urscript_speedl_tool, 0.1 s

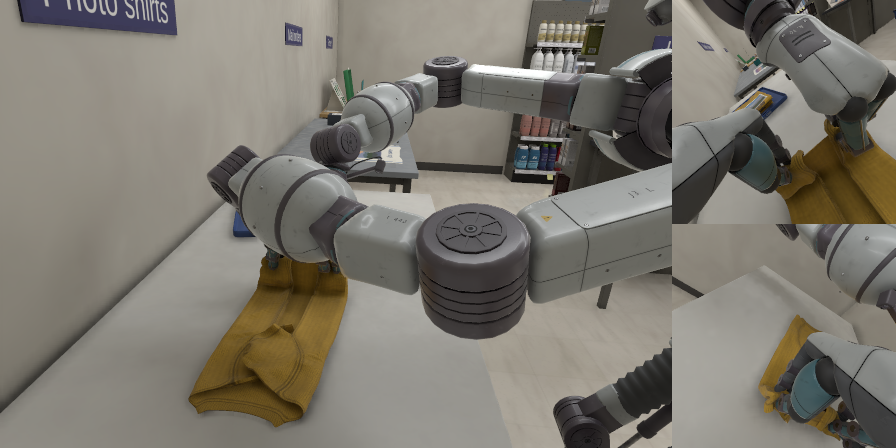R 7 417 860, 1 100 9, -19 9 -98, 0, tips 18 41 153, 30 60 154, 7 63 155. L -115 418 884, 2 100 7, -18 8 -98, 0, tips 19 -45 154, 31 -64 155, 6 -65 155. Base. Camera 494, 1 36 93, 100 -3 0

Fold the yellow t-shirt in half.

speedl(in_tool([-0.003, 0.082, -0.095, 0.13, -0.01, 0.01]), a=5) # right
rq_move(255) # right
set_thumb([0.000, 0.000, 0.000]) # right
set_index([0.000, 0.000, 0.000]) # right
set_middle([0.000, 0.000, 0.000]) # right
speedl(in_tool([-0.007, 0.083, -0.097, 0.12, -0.03, 0.00]), a=5) # left
rq_move(255) # left
set_thumb([0.000, 0.000, 0.000]) # left
set_index([0.000, 0.000, 0.000]) # left
set_middle([0.000, 0.000, 0.000]) # left
set_base([0.000, 0.000, 0.00])
